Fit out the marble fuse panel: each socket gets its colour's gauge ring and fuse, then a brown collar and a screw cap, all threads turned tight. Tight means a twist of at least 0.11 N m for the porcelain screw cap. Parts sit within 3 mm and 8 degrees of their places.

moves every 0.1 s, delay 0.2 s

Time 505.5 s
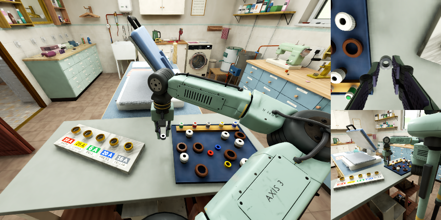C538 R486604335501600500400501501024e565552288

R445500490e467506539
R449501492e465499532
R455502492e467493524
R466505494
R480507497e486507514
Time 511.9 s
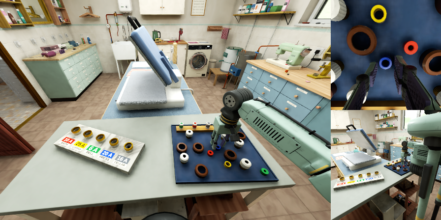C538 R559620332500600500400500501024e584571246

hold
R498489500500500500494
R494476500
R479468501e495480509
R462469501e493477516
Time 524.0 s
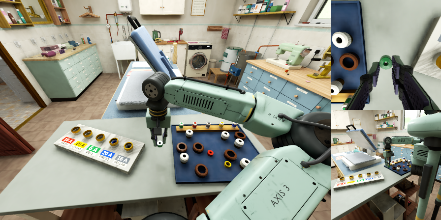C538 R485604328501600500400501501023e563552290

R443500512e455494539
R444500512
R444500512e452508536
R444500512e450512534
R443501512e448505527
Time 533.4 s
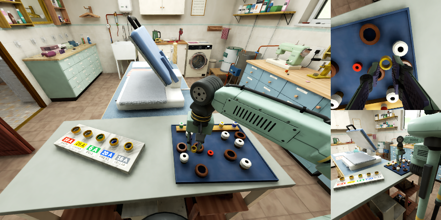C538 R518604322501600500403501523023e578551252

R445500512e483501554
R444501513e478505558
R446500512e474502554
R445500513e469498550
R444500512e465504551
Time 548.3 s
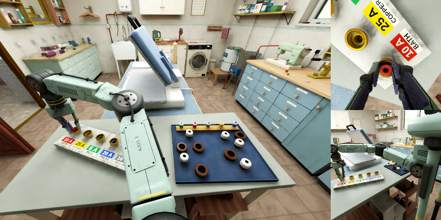C538 R384610354500600500410500456023e469561324

R499500499
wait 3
R500500500500500500510
R500500500500500500507
hold
hold
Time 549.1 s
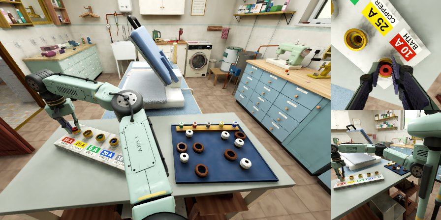C538 R384610353500600500410500456028e468561324

hold
hold
R501487500
R505476501500500500506
R523474501e521484502
R543481503e544485507
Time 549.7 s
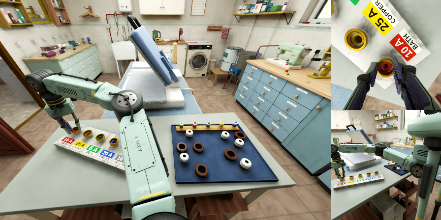C538 R384605353500600500410500456031e469559323

R556489505e557489509
R559497504e559495507
R559500504e558497503
R560501504e557497499
R559500504
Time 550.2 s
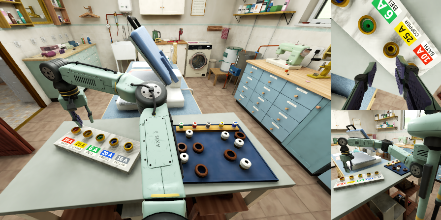C538 R411600355500600501410500456036e496554326

R558500504
R560501504e553502490
R560501504e552501486
R560500504e549502484
R560500504e547504482
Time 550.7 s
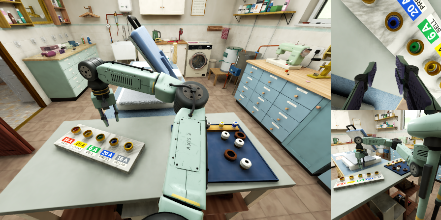C538 R439600356499600501410500456036e524554321

R558500504e543504480
R559500504e542506478
R558500503e539507477
R558500504e537506475
R558501504e534505474
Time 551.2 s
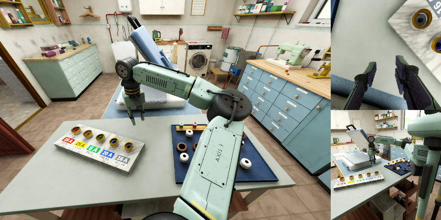C538 R470600357499600500410500456036e548557309

R558501504e531507474
R559500504e529507473
R559500504e526506473
R558500504e522497471
R558500504e518490470
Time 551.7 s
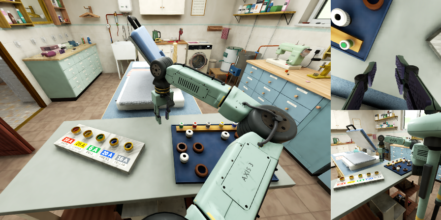C538 R504600359499600500410500456036e564561294

R559499504e517494472
R558500504e515502477
R558501504e514506479
R557502504e511506483
R554504503e509506486
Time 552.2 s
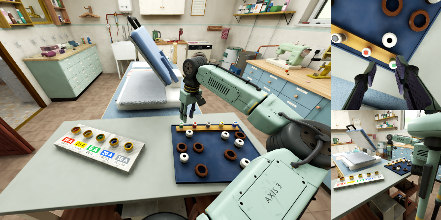C538 R532600360499600500410499456036e573560281

R548509503e508507488
R532513502
R517514501
R507510501
hold
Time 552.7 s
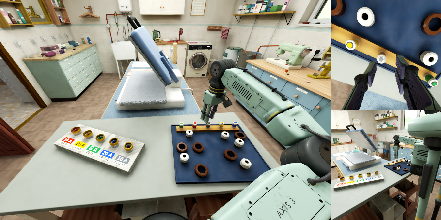C538 R555605361500600500410500456036e576564275

hold
hold
R500500500
R500501500
R500507500
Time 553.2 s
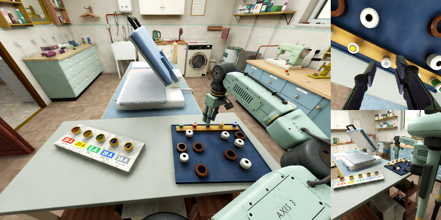C538 R556606361500600500410500456036e576565275

R499513500
R499515500
R499513499500500500481
R500509499
R501505500
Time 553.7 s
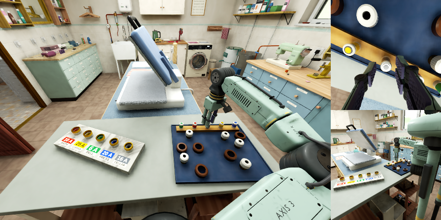C538 R555612361500600500410500456035e577568275

hold
hold
hold
hold
hold
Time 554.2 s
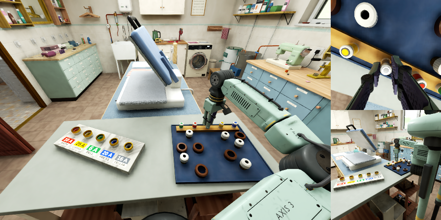C538 R556613361500600500410500456020e577569275

R500489500
R499476500e496485501
R495462498e494478501
R489455496e492476503
R477457492e492477502
R465467488e493481502
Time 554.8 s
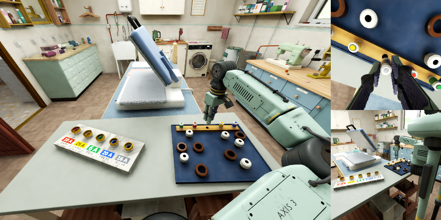C538 R554599360500600500410500456020e575561275

R455476484e493484502
R451484483e493487504
R449490482e493489505
R448494482e493490506
R448497482e492491508
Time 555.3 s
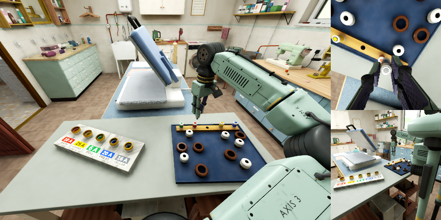C538 R528587352501600500410501456020e572552277

R449499482e490491511
R449500483e489491512
R449500482e486490514
R448501482e484489516
R448500482e482488517
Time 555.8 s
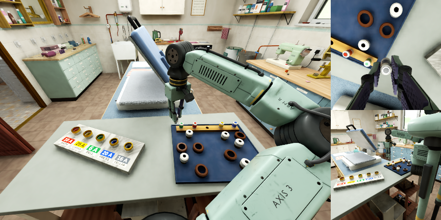C538 R504586344501600500410501456020e566547282

R448500482e480496524
R449500482e479503529
R449502483e476502529
R449505483e473507533
R450511482e471507531
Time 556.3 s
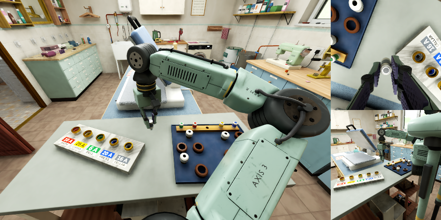C538 R474587334501600500410501456020e555544295

R455518484e473504525
R467527489e481504517
R481534493e491517516
R493531498e499528515
R498523500e502524510
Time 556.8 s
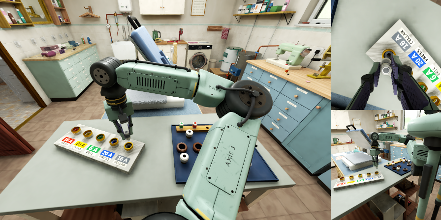C538 R457598329501600500410501456020e544548308

R500512500
hold
hold
hold
R500501500
R500503500
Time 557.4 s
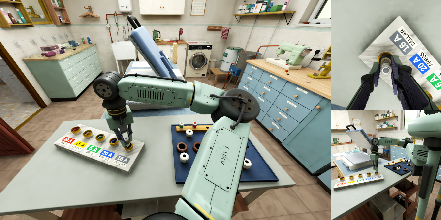C538 R456603328500600500410500456020e544554311

R500505500
R500506500
R500506500
R500506500
R500505500
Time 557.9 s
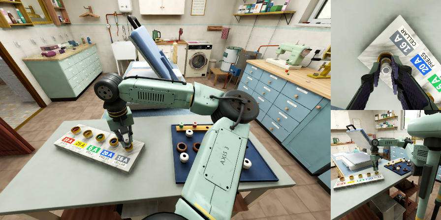C538 R456606328500600500410500456020e544556311

R500505500
R500505500
hold
R500501500500500500510
hold
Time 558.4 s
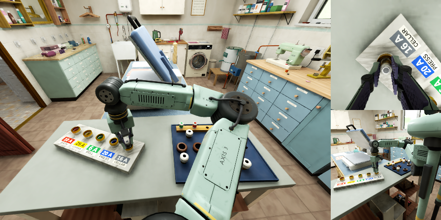C538 R456608328500600500410500456020e544557311

hold
hold
hold
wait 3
R500488500
R501475500
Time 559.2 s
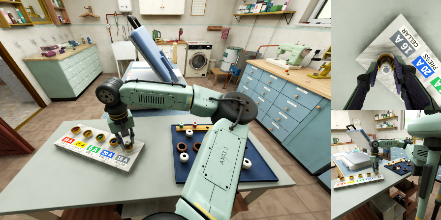C538 R456608328500600500410500456030e544557311

R505462501e500483493
R512456503500500500506e505482489
R529467508e518493484
R546483512e531506479
R554496514e536514476
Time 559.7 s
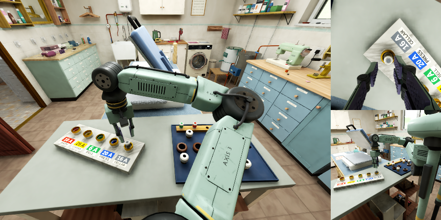C538 R460592329500600500410500456034e547551307

R555499515e534512473
R555500515e531500466
R556500515e529498465
R555500514e525503469
R555501514e521498467
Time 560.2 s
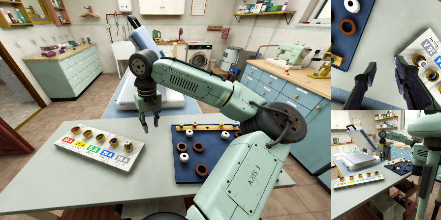C538 R488590336500600500410500456036e564555291

R555501514e517497469
R554500514e515503475
R555500515e512500476
R555500515e509494476
R554500514e507497481
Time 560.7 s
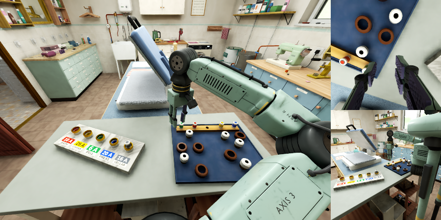C538 R520590344499600500410499456036e573555275

R554500514e506503488
R555501515e505505492
R555500515
R556500514
R553501514e501503500
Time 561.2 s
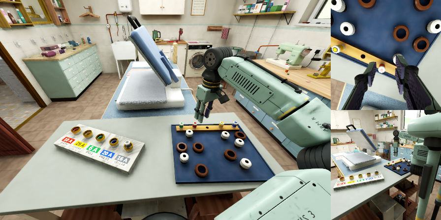C538 R549590351499600500410499456036e576556269

R553503515e497491500
R554504515e496492504
R554509515e497500509
R551516515e498508513
R541524512e500513511
